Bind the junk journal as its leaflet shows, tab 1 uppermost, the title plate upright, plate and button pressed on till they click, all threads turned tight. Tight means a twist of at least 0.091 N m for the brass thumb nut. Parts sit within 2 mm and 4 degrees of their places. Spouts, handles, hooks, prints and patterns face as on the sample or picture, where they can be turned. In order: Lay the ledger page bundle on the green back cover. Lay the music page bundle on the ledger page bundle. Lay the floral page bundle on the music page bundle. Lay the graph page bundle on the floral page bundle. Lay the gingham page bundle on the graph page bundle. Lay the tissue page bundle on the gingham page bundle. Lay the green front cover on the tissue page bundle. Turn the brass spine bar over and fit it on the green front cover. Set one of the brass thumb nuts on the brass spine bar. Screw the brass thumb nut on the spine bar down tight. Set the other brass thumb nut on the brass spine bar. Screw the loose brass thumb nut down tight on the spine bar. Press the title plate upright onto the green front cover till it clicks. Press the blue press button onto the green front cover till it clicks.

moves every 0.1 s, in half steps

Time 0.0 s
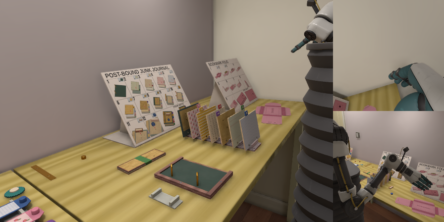C515 R648506506468564570591500542096t515488623i521606624m504606625r487607622l472604602e675523408

R498498499
B498501504
B493505513
R497496497 B487511525
B480516537
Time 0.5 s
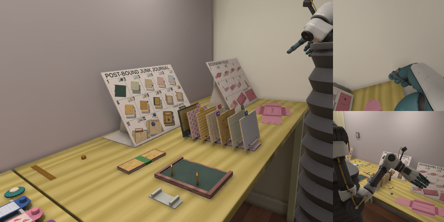C515 R640506503464564568588500547096t515488623i521606624m504606625r487607622l472604602e673523406

B474520548
B468523559
B464525566
B461527571
B460529574
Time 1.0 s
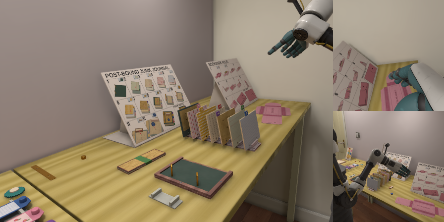C515 R610506483450564559577500564096t515488623i521606624m504606625r487607622l472604602e662523395

B460529575
B459529575
B462527570
B465525565
B469522557
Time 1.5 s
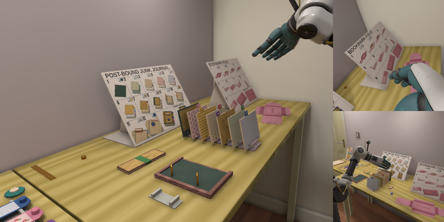C515 R576506446435564542554500584096t515488623i521606624m504606625r487607622l472604602e653523380

B474519549
B480515537
B487510526
B493505513
hold
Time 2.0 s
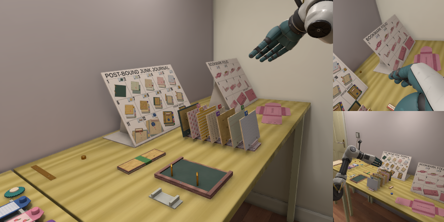C515 R568506432431564535545500589096t515488623i521606624m504606625r487607622l472604602e650523373

hold
hold
hold
hold
hold
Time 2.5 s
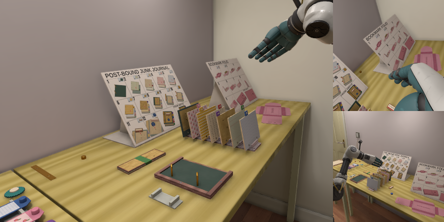C515 R567506432431564535545500589096t515488623i521606624m504606625r487607622l472604602e650523372

hold
hold
hold
hold
Ri501500500r500489501l500498501
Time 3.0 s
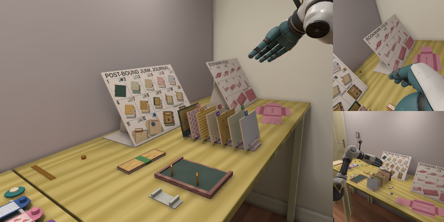C515 R568506432431564535545500589096t515488623i521606624m504606625r487607622l472604602e650523372

Ri502500500m501500500r500458494l502476507
Ri502500500m502500500r502437467l506446496
Rm502500500r503451448l507440468
Rr502478457l505463455
Rl501490465
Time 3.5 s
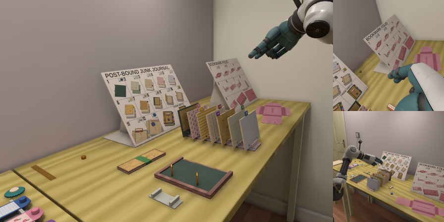C515 R568506432431564535545500589096t515488623i523606624m506606625r490540572l479538570e650523372

Rr500500496l500500486
Rt500501500i500499500m500499500r500501496l500501494
R497502497501494496500t500512501i500485501m500488500r500501496
R492508497503486491500
R490514499503480486500t500514501i501487500m500488500
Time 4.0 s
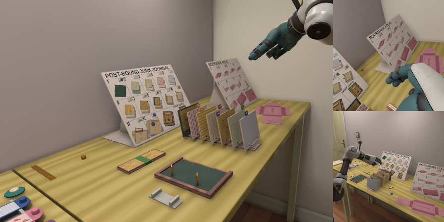C515 R567507432432566531540497592079t515499624i523591625m506595625r490540566l478539560e651523373

R489516501503478484500t500512500i501489500m500488500
R490516499504478482500t500513500i500488500m500488500
R490516499504478482500t500513500i500488500m500488500
R490516499503478484500t500512500i500488500m500488500
R490516499503478484500t500510500i500488500m500488500
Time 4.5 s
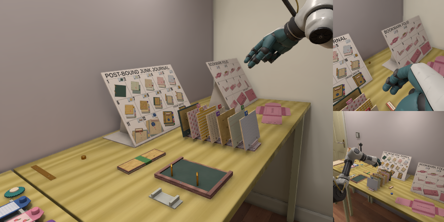C515 R565512432437574522522491597045t515516625i524575625m506578625r490540566l478539560e656520379

R490516499503478484500t500509500i500488500m500488500
R488516498503478484500t500509500i500495500m500488500
R487516500503478484500t500510500i500495500m500495500
R488516498503478484500t500504500m500495500
R490516499503478484500t500504500
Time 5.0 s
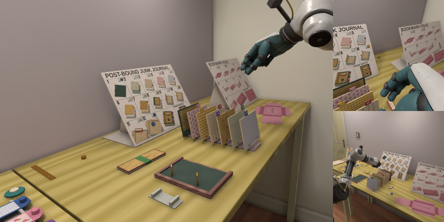C515 R563517432444582512502486599019t515530625i524563626m506564626r490540566l478539560e659517384

R490516499503478484500t501508498i499495499m500494498r500500499l501500499
R488516498503478484500t500502499i500499499m500499499r500500499l501500500
R488516498503478484500i500501500m500501500r501500500
R488516498505478485500t499497501r500500501
R487516500505478485500
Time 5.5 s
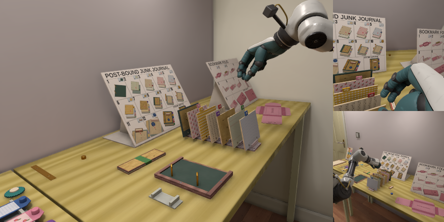C515 R560523432456590505478484596015t515532624i524562625m506562625r490540566l479539560e660515387

R488516498503478484500
R488516498503478484500
R488516498504478482500
R488518498504478482500
R488516498503478484500
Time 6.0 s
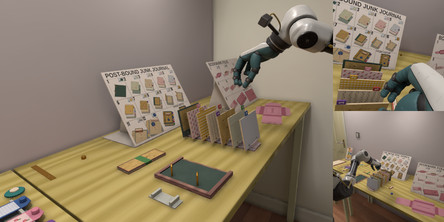C515 R558528432469595500458486590015t515532624i524562625m506562625r490540566l479539560e656515389

R488516498503478484500
R488516498503478484500
R488518498503478484500
R488518498503478484500
R488516498503478484500
